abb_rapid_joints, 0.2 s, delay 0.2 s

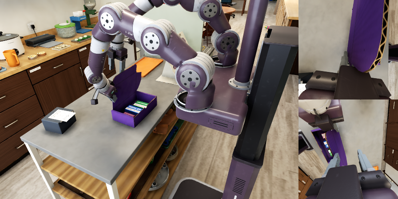R joints -27 33 22 69 -7 47 -57, 534 27 262, 18 -1 -98, 98 -3 18, 58. L joints 4 52 8 94 58 37 -150, 514 106 134, 10 -51 -85, -99 4 -14, 7. Torso joints 844. Base. Camera -118 748 673, 46 -71 -53, -86 -51 -5
T_ROB_R: MoveAbsJ [-26.6,33.0,21.6,68.9,-6.8,47.3,-57.2], vmax, fine, tool0;
T_ROB_R: g_MoveTo 57.5;
T_ROB_L: MoveAbsJ [4.0,51.7,8.4,93.8,58.4,37.2,-149.5], vmax, fine, tool0;
T_ROB_L: g_MoveTo 6.9;
Set_torso [843.8];
Set_base [0.0,0.0,0.0];

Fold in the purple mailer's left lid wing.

T_ROB_R: MoveAbsJ [-27.9,31.1,25.3,74.0,-5.8,43.1,-56.1], vmax, fine, tool0;
T_ROB_R: g_MoveTo 58.4;
T_ROB_L: MoveAbsJ [3.4,52.0,7.9,93.6,56.8,36.2,-147.0], vmax, fine, tool0;
T_ROB_L: g_MoveTo 0.0;
